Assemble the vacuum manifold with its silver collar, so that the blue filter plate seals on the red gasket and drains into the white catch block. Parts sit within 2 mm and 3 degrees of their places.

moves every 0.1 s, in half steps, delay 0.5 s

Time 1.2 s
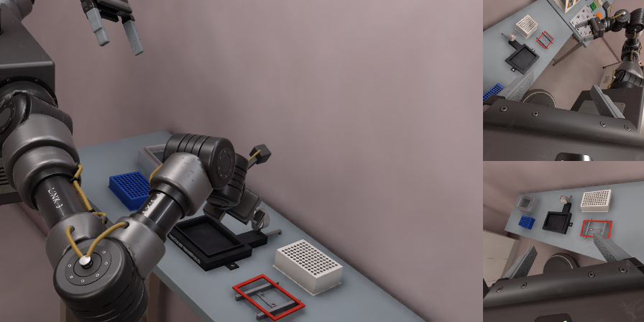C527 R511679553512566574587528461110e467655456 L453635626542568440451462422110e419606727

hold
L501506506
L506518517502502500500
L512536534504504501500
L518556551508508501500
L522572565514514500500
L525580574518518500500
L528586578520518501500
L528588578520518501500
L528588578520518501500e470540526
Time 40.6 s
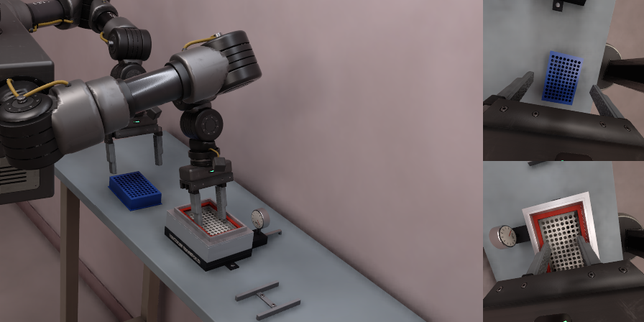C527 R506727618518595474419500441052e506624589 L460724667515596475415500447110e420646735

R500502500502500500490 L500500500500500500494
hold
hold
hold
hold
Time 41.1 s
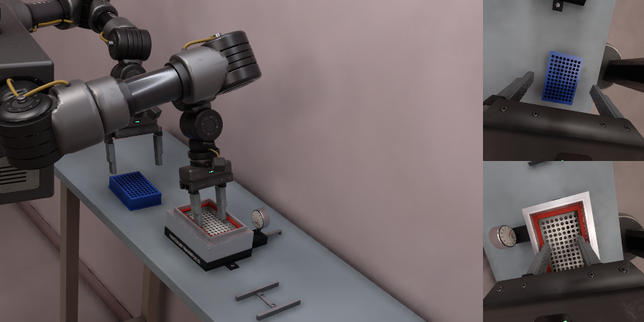C527 R506727618518595474419500441052e506624589 L460724667515596475415500447110e420646735

hold
R498492500 L500508500
R498480500 L500528498
R500462498 L500544498500498500500
R500442498 L500552498
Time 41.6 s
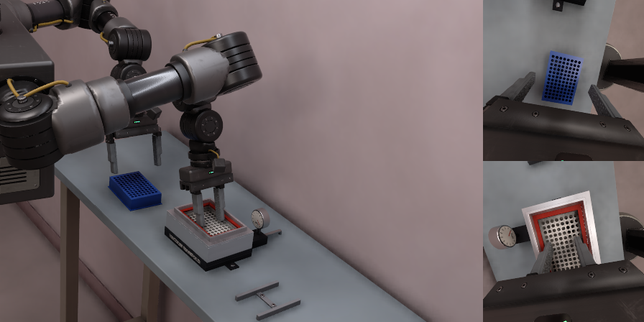C527 R506727618518595475419500441042e506624589 L460724667515596475415500447104e420646735

R503424490e484426484 L500550500
R507410475e480406471 L500544500
R515414449e491410446 L500534500
R520432424 L500522498
R529456403 L500512498
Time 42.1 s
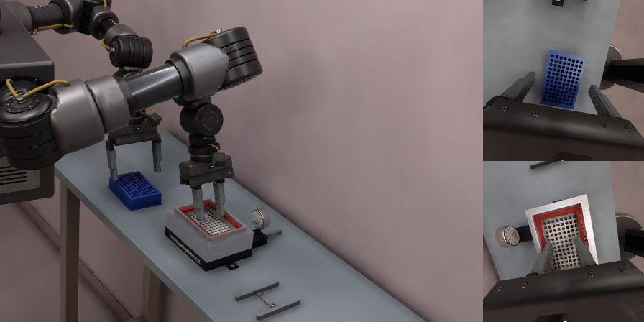C527 R506721618518595475419500441042e506619587 L460731667515596475415500447104e420652735

R532476393
R533488389
R532492391e521486398
R532494391
R532494391
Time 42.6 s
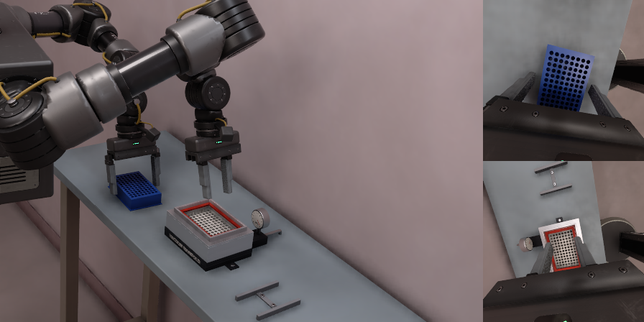C527 R509703605519595475419501441042e505601573 L460738667515596475415500447104e420658734

R530498393
R530504397
R525514415
R518524438
R511526465
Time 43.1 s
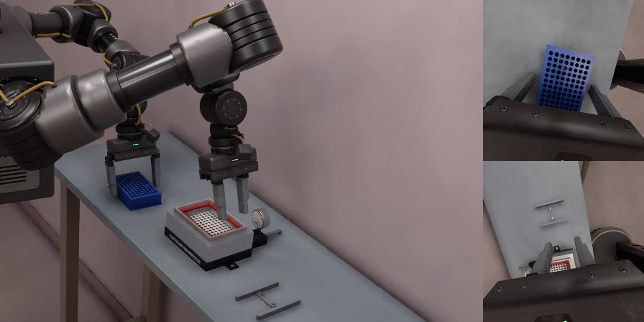C527 R517701578518595475419500441042e510599546 L460739667515596475415500447104e419658734

R504518484
R501508494
hold
hold
R500500500
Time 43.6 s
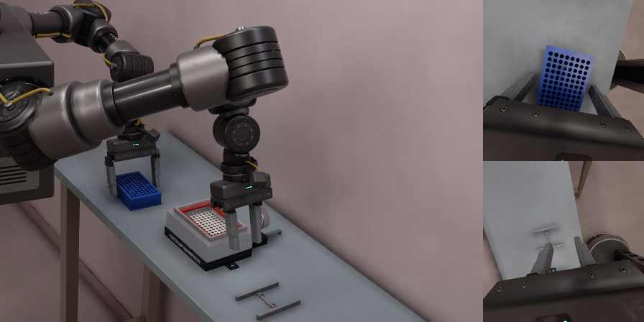C527 R522705559518595475419500441042e512603528 L460739666515596475415500447104e419658734

hold
hold
hold
L500500500500500500460
L500500500500500500460
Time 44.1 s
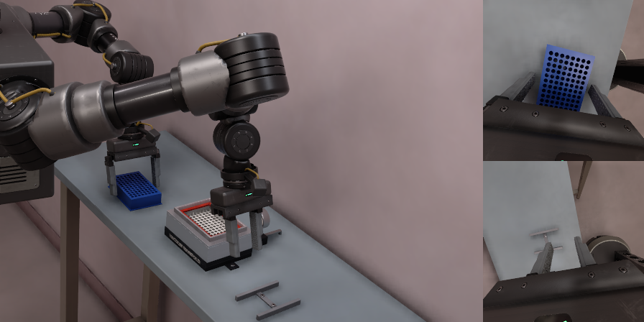C527 R522706558518595475419500441042e512604527 L460739667515596475415500447104e419658734

L500500500500500500460
L500500500500500500460
L500500500500500500460
L500500500500500500490
L500496500500500500490
L500484500500500500490
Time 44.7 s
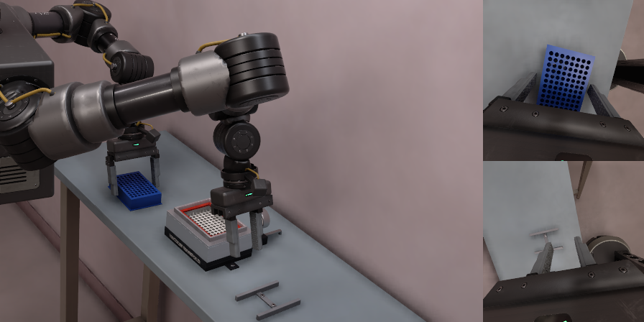C527 R522706559518595475419500441042e512604528 L460739667515596475415500447086e420658734

L500466500
L500438498e503448506
L505414495e508430503
L519404478500498500500e528424487
L538408459
L558430439500496500500
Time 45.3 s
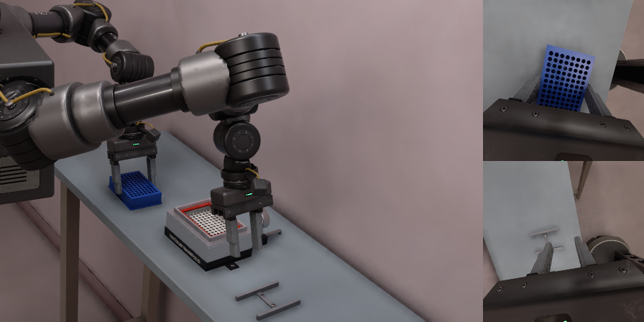C527 R522706559518595475419500441042e512604528 L461737667515596475415500447079e420656735

L574452425
L579476418500498500500
L582486416500498500500
L582492416500496498500
L582494414500496498500
